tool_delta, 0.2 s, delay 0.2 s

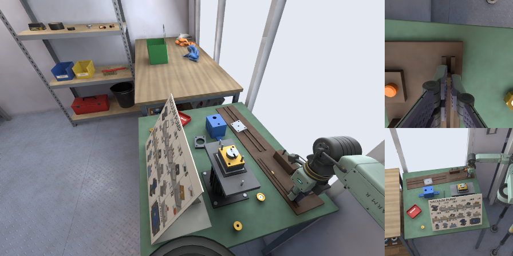R 358 551 256, 0 100 0, -95 0 -32, 4. Base. Head 0 42. Camera 586, 0 67 74, 100 0 0

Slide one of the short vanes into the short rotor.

R488516444500500501496 B500500500
